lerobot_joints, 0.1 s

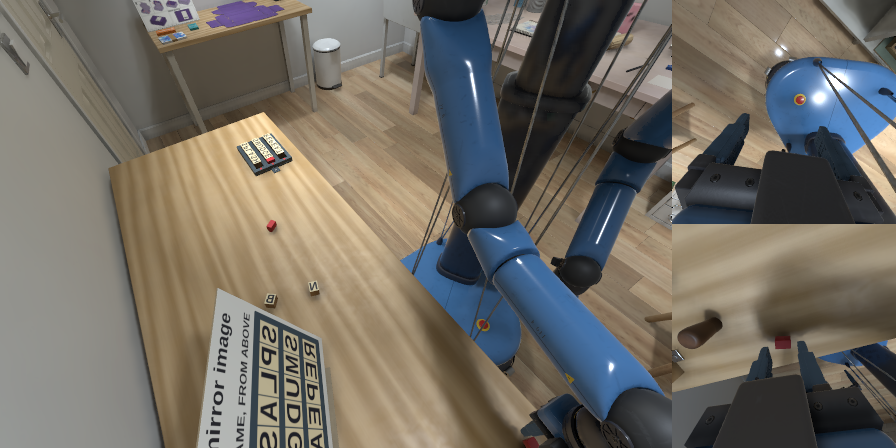R joints -39 42 58 0 -100 75, 537 153 842, -1 0 -100, -59 -81 0, 38. L joints -5 -40 100 0 -60 1, 133 211 575, 0 0 -100, -8 -100 0, 94. Torso joints 627. Base. Camera 703 -89 1448, -54 -33 -77, -46 88 -6
{"right_j1.pos": -38.8, "right_j2.pos": 41.8, "right_j3.pos": 58.3, "right_j4.pos": 0.2, "right_j5.pos": -100.4, "right_j6.pos": 74.9, "right_grip.pos": 40, "left_j1.pos": -5.2, "left_j2.pos": -39.7, "left_j3.pos": 99.9, "left_j4.pos": 0.0, "left_j5.pos": -60.4, "left_j6.pos": 0.6, "left_grip.pos": 100, "t1.pos": 627.5, "forward.pos": 0.0, "left.pos": 0.0, "turn_left.pos": 0.0}

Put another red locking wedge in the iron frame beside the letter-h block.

{"right_j1.pos": -38.5, "right_j2.pos": 42.0, "right_j3.pos": 55.0, "right_j4.pos": 0.2, "right_j5.pos": -97.3, "right_j6.pos": 81.1, "right_grip.pos": 40, "left_j1.pos": -5.2, "left_j2.pos": -39.7, "left_j3.pos": 99.9, "left_j4.pos": 0.0, "left_j5.pos": -60.4, "left_j6.pos": 0.5, "left_grip.pos": 100, "t1.pos": 627.5, "forward.pos": -0.1, "left.pos": 0.0, "turn_left.pos": 0.0}
